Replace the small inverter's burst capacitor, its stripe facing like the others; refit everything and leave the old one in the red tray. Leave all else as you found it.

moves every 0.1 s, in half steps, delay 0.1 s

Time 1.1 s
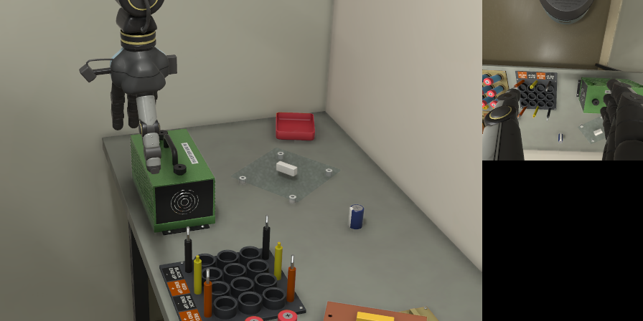C528 R461662576500600500470500596152t500408676i530590678m500590678r470590678e364540539

hold
Ri500503499r500503499
Ri500513494r500513494
Ri500520490r500520490
Ri500528483r500528483
Ri500522485r500522485
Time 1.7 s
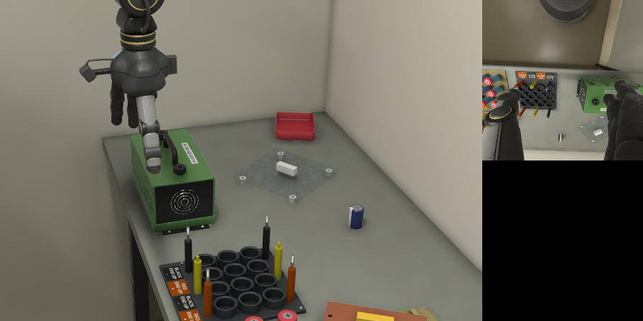C528 R461662576500600500470500596152t500408676i530610668m500590678r470610668e364540539

Ri500512491r500512491
Ri500506495r500506495
Ri500503497r500503497
hold
R490498499t500504500i500502498m500497500r500502498
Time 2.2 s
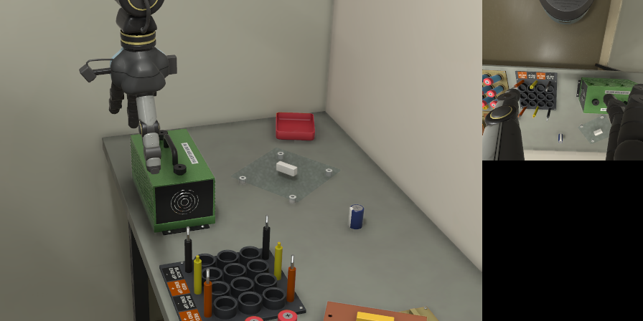C528 R461662576500600500470500596152t500407676i530622659m500590678r470622659e364540539

R475492498500502500500t500507500m500493500
R449484495500506500500t500510500m500490500
R424476495500510500500t500510499m500490499
R402472494500512500500t500510499m500490499
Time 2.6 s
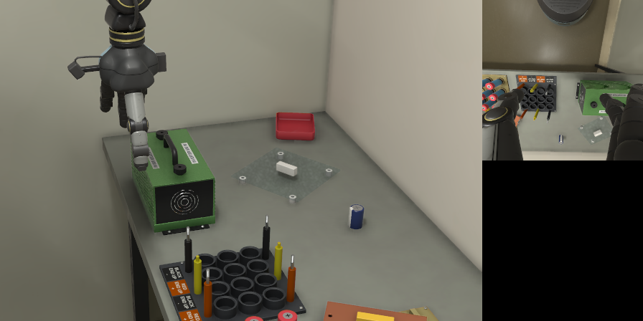C528 R452660576500600500474500597139t500418676i530622660m500579678r470622660e356536538

R392468494500512500500t500508500m500490500
R385466491500512502500t500507500m500490500
R385466491500512502500t500506500m500489500
R386466493500512502500t500507500m500488500
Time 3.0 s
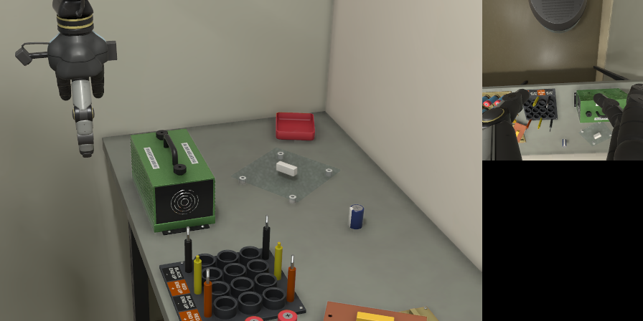C528 R430653574501600500482500598117t500426676i530622660m500567678r470622660e335527536

R386468495500512502500t500507500m500488500
R394470493500512502500t500508500m500489500
R408474493500510502500t500508500m500489500
R428478494498508502500t500509499m500489500
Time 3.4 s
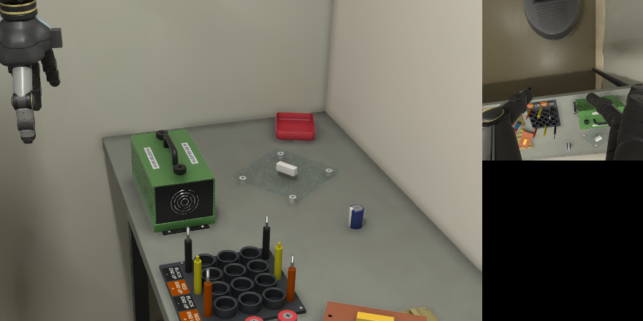C528 R411648574501600501489500599098t500433676i530622660m500555678r470622660e318524534

R449484497498506502500t500509499m500488500
R469490498t500509500m500488500
R488496498500502502500t500510500m500488500
Rt500510500m500488500
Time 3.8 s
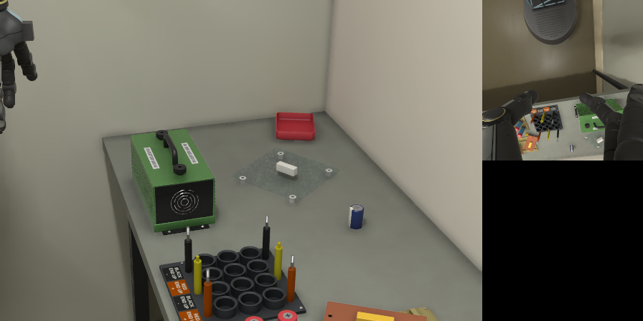C528 R401645573501600500493500600072t500444676i530622660m500539678r470622660e305523533

Rt500510500m500488500
Rt500510500m500495500
R500500500t500511500m500496500
Rt500512500m500498500
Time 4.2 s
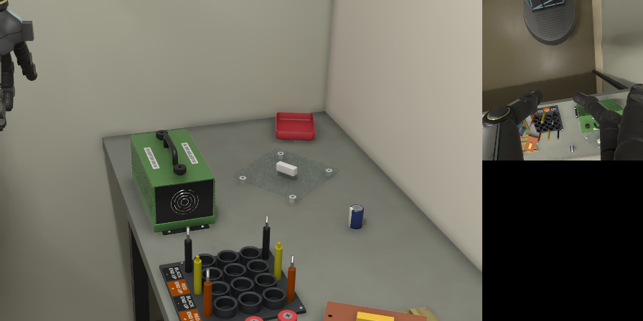C528 R401645573500600500493500600051t500455676i530622660m500530678r470622660e305523533

Rt500512500 B505500502
Rt500508500 B514500505
Rt500506499i500501499m500488497r500501499 B526500510
Rt500501500i500503497m500499500r500503497 B537500515
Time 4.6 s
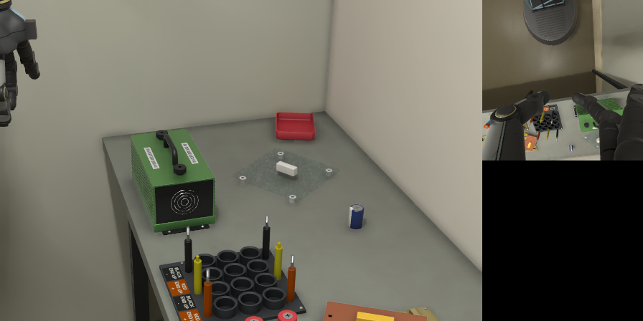C528 R404645575501600500492500600039t500465676i530622660m500528678r470622660e307523534

Rt500503500m500502500 B547501519
Rt500504500i500505496r500505496 B556501523
R500500502m500503501 B563501525
Rt500502500i500503497r500503497 B569502526
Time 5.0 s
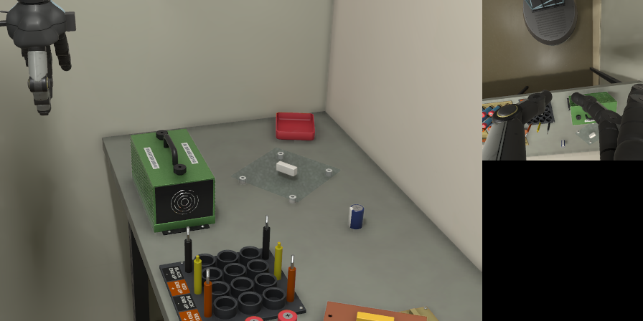C528 R422645589500600500486500599035t500469676i530624658m500527678r470624658e329523543

R500500502 B572502528
B574502528
B573502527
B571502528
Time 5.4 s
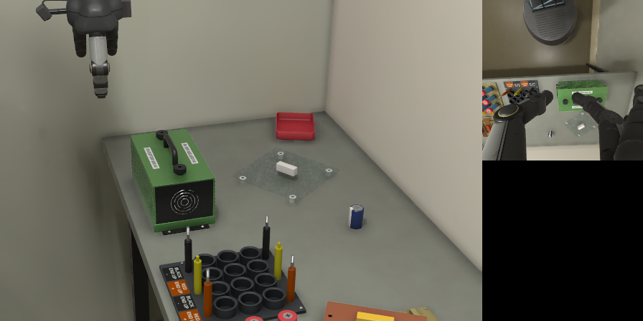C528 R441645607500600500479500598034t500470676i530625657m500528678r470625657e349523552

B566502525
B560501522
B552501519
B543501516
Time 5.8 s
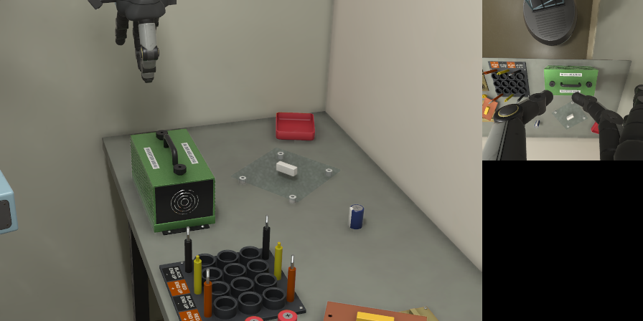C528 R462645627500600500472500596034t500470676i530625657m500528678r470625657e376523568

R500500498 B532501513
B521500507
hold
hold
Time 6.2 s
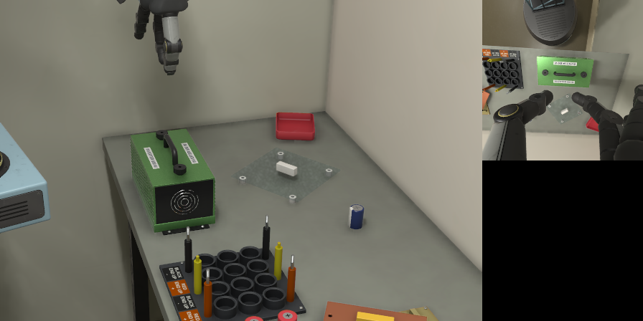C528 R468645635500600500470500595034t500470676i530625657m500528678r470625657e385523573

hold
hold
hold
hold
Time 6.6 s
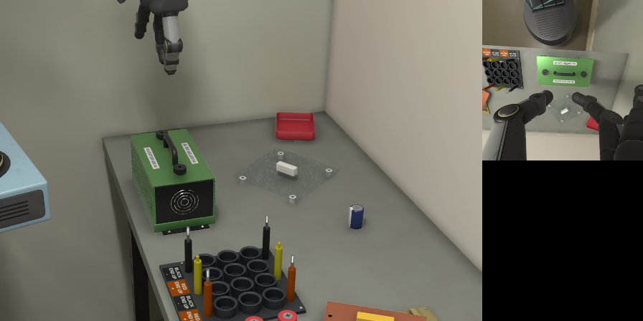C528 R468645635500600500470500595034t500470676i530625657m500528678r470625657e384523573

hold
R502494498500508500500
R503492493500516500500
R504504489500528500500
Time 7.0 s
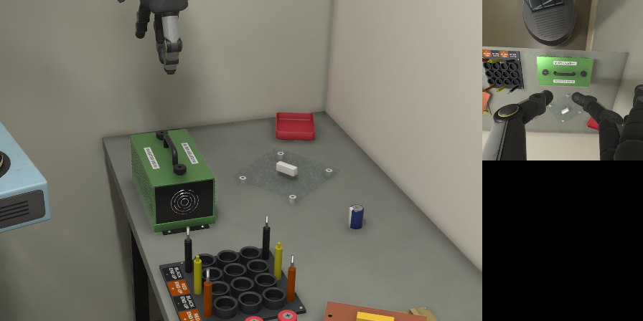C528 R468644634500600500475500597034t500470676i530625657m500528678r470625657e384523573

R506522485500536500500
R508536485500540500500
R508538483500540500500
R506540483500540500500
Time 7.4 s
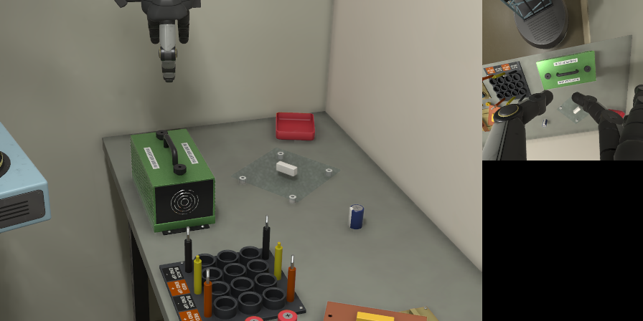C528 R469649632500600500497500600034t500470676i530625657m500528678r470625657e385523573

R506542483500542500500
R506544485500542500500
R506542483500542500500
R508540485500540500500
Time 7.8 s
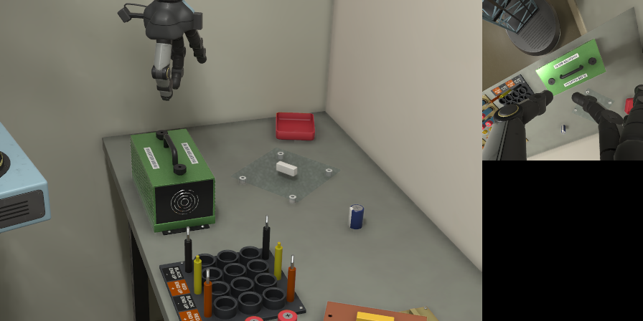C528 R471659628500600500529500596034t500470676i530625657m500528678r470625657e391523575

R506542483500540500500
R508544483500540500500
R508542483500542498500
R506542483500542498500
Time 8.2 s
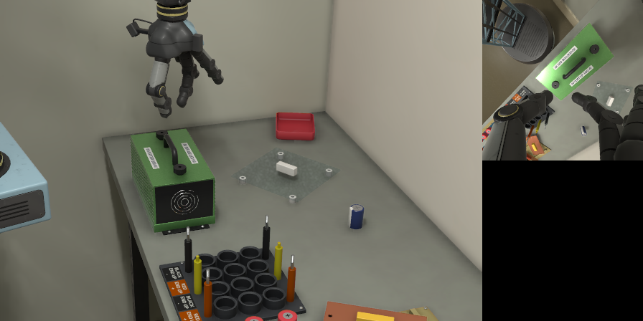C528 R472667624500600500555500583034t500470676i530625657m500528678r470625657e397524577

R506542485500540500500
R506542485500540500500
R508542485500542500500
R506542483500542498500
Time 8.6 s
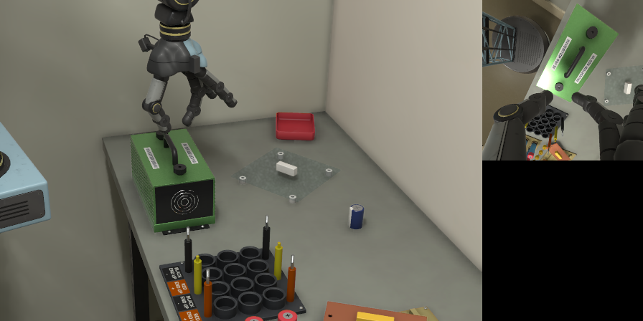C528 R473676621500600500577501564034t500470676i530625657m500528678r470625657e403525579

R506542483500540498500
R508546483500540500500
R506548485500538500500
R506546487500532500500
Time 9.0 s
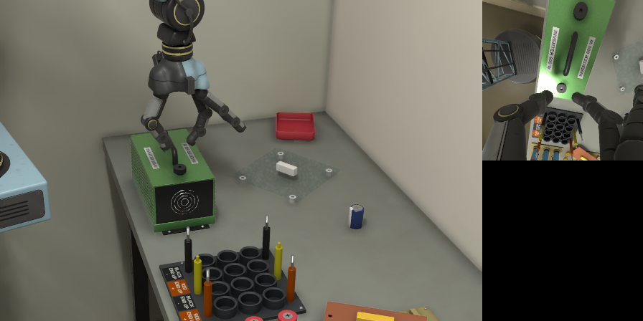C528 R475684618500600500590501543034t500470676i530625657m500528678r470625657e408526580

R503536492502522498500
R501522496
R500508498
R500500500500500500500
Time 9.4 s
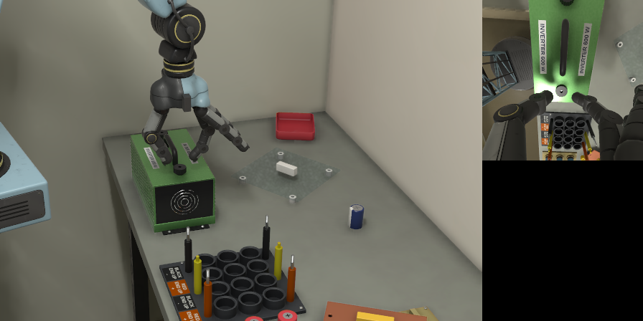C528 R475690617500600500595500531034t500470676i530625657m500528678r470625657e414528583

hold
hold
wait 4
R498508502
R497516505
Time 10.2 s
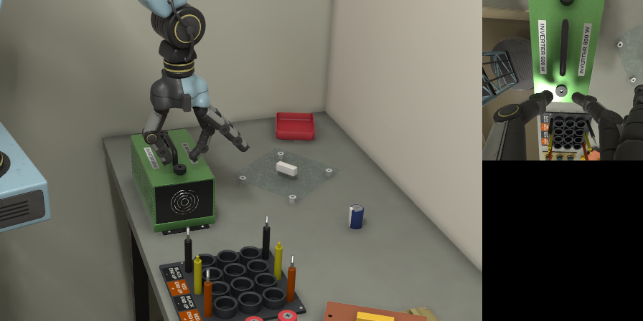C528 R475691617500600500595500530034t500470676i530625657m500528678r470625657e414528583

R493522509
R494522513
R495520519
R499514520
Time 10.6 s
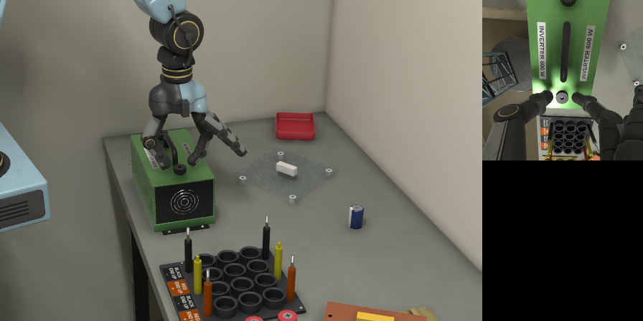C528 R474695620500600500595500530034t500470676i530625657m500528678r470625657e418530586

R513506522
R525500519
R523500495
R519500467
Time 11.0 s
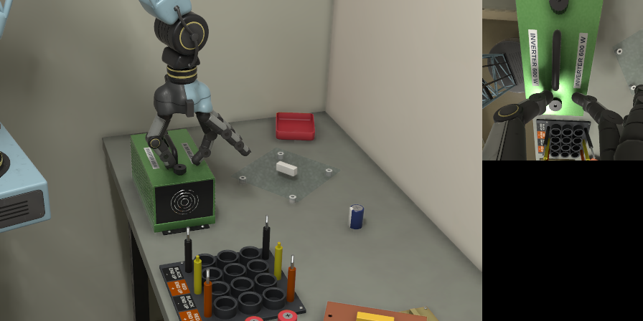C528 R478696623500600500595500531035t500469676i530625657m500528678r470625657e421531587

R529500447
R540500444t500505500
R499502452t500510499
R442500466t500513498
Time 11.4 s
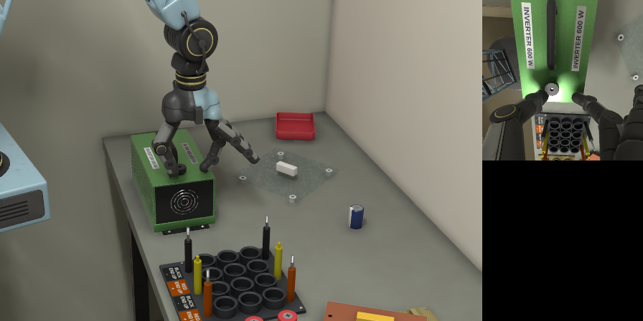C528 R481696613499600501595500530038t500466677i530625657m500528678r470625657e422531583

R427498497t500507499
R458498528t500501500
R471502549
R463502554t500498500m500495499
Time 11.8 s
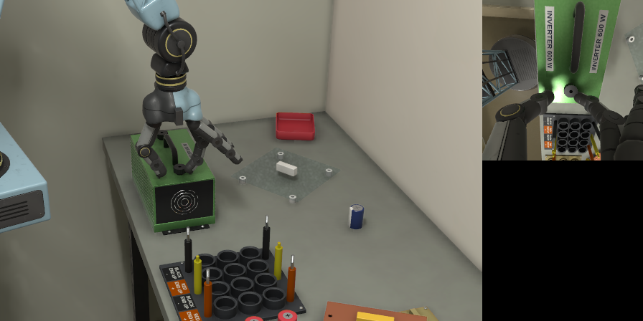C528 R472696614501600501595499530038t500472676i530625657m500533679r470625657e416529583

R503500548m500491498
R562502535m500487497
R573502503m500494499
R542500472m500499500
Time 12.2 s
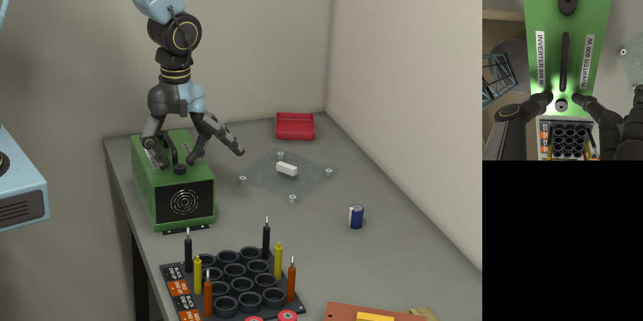C528 R477696623500600500595500530033t500469676i530625657m500526677r470625657e421531588

R529496449m500502501
R547500447t500505499
R547502465t500510498
R525500488t500513498
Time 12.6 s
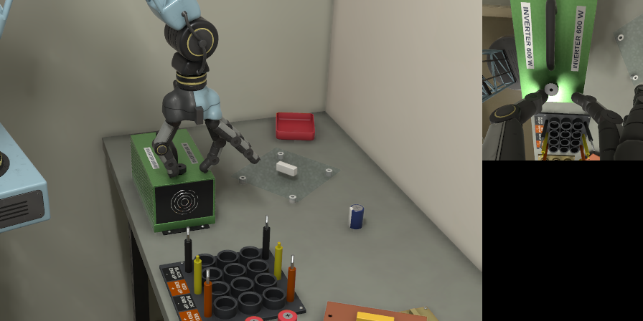C528 R484696613499600501595500530040t500464677i530625657m500527678r470625657e424531584

Rt500511498
Rt500507498
hold
R475500494
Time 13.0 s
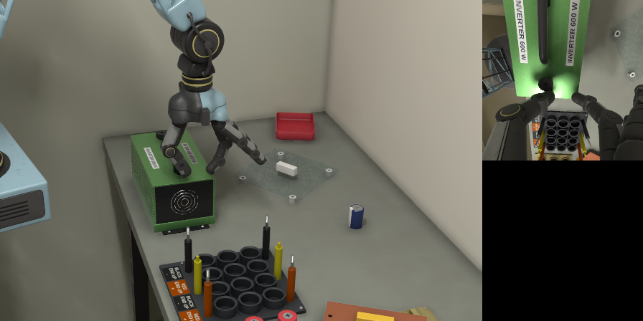C528 R484696613500600500595500531030t500474675i530625657m500527678r470625657e424531584

R430500478t500497501
R415500484
R442498515t500494502
R470500543t500497501
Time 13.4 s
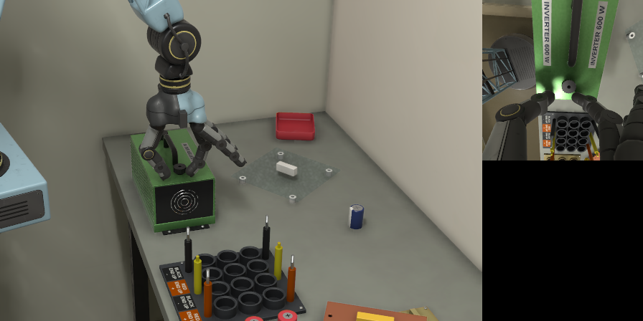C528 R472696612501600501595499530035t500472676i530625657m500530679r470625657e416529583

R465502554
R479502550t500499500m500493498
R535500543m500488497
R574500521m500488497
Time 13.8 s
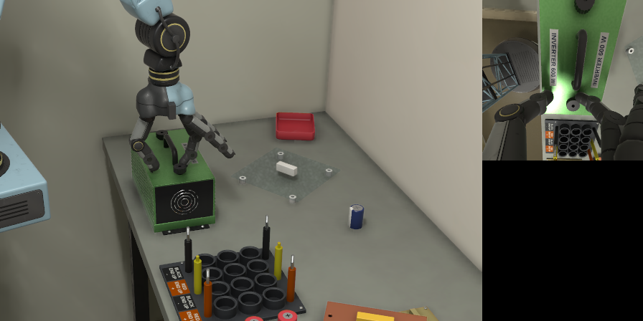C528 R469696621501600500595499530037t500471676i530625657m500531679r470625657e415529586

R559502487m500497500
R530500457500500500500m500501501
R539498446
R525500448t500507498
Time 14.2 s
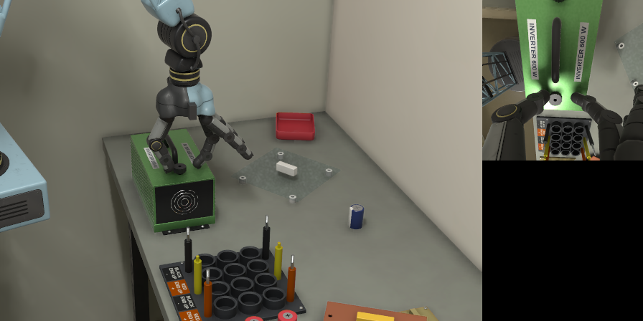C528 R478696618500600500595500530040t500463677i530625657m500526678r470625657e421531586

R469500456t500511498
R428500478t500511498
R441498513t500503500
R468500543
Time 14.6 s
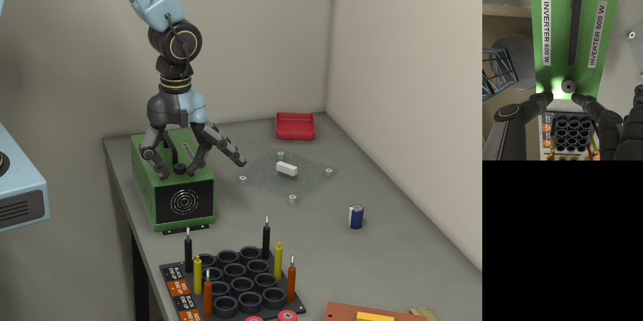C528 R472696611501600500595499530032t500472675i530625657m500527678r470625657e418529583

R463502554t500498500
R477500552
R535500543t500499500m500488497
R574502521m500489497
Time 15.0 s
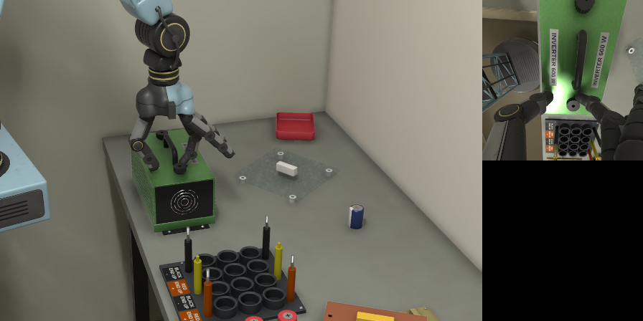C528 R469696621501600500595499530038t500470676i530625657m500531679r470625657e415529586

R559502487m500497499
R530498459m500501500
R538496444m500502501
R526500446t500507499
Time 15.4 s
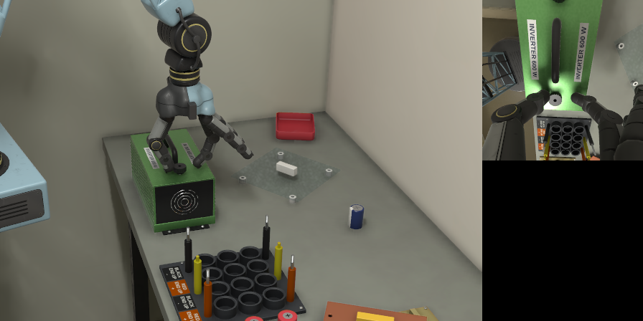C528 R479696616500600500595500530042t500461677i530625657m500527678r470625657e422531586

R469502454t500511498
R426500480t500511498
R440498515t500503499
R468500543
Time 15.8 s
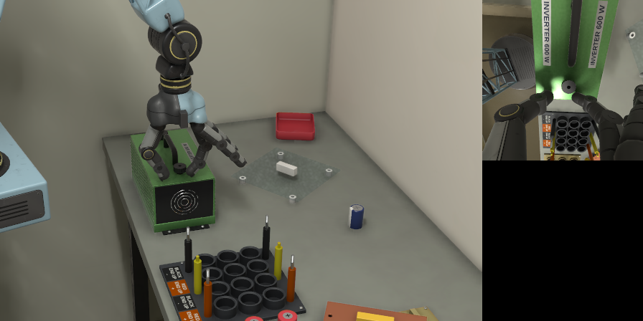C528 R472696612501600500595499530035t500472675i530625657m500530679r470625657e416529583

R465502552t500498500
R479500550m500493499
R535500543m500488498e539514515
R574502521m500488497
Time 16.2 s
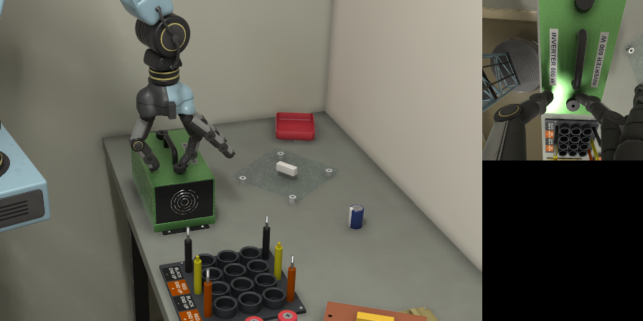C528 R471696622501600500595499531035t500470675i530625657m500529679r470625657e417529587

R559502487m500497499
R530498459m500501500
R539498446
R524500446t500507499
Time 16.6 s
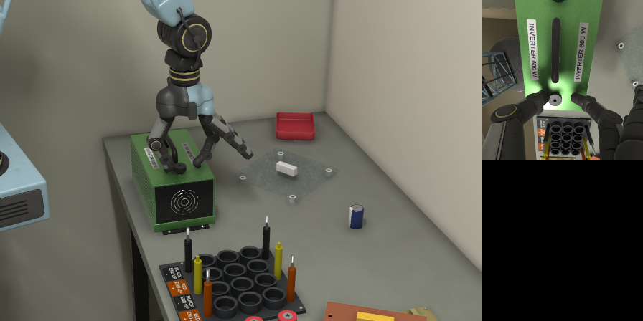C528 R479696616500600500595500530042t500461677i530625657m500526678r470625657e423531585

R469500454t500512498
R426500480t500512498
R440498515t500503499
R468500543t500499500
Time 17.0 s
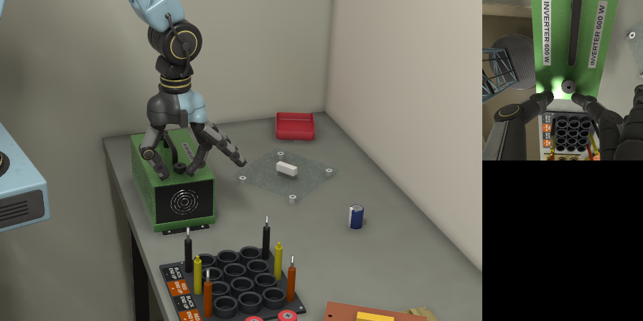C528 R472696611501600500595499530032t500472675i530625657m500527678r470625657e418529582

R463502554
R479502552m500493499
R535500543m500488498
R574500520m500489498
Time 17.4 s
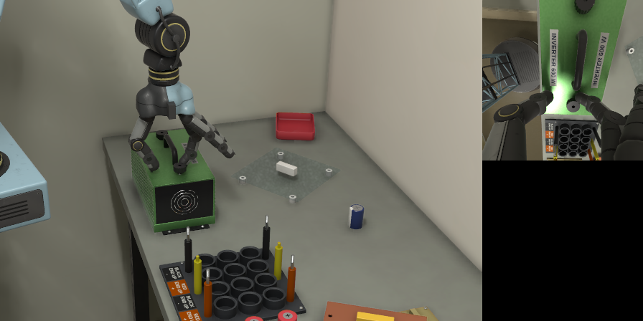C528 R469696621501600500595499530037t500471675i530625657m500531679r470625657e415529585

R558502485m500498499
R530500459m500501500
R541498446
R550500454t500507499
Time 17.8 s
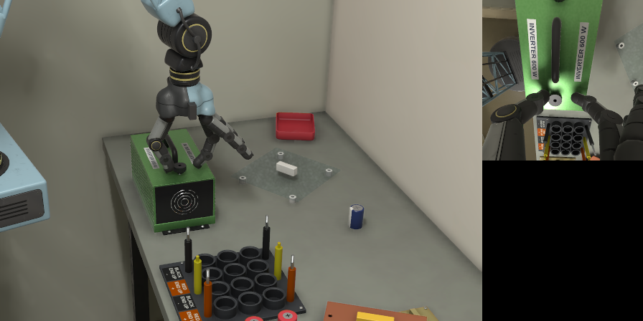C528 R479696616500600500595501530042t500461677i530625657m500527678r470625657e422531585

R537500476t500512498
R512500496t500513498
R498500502t500507499
Rt500503500
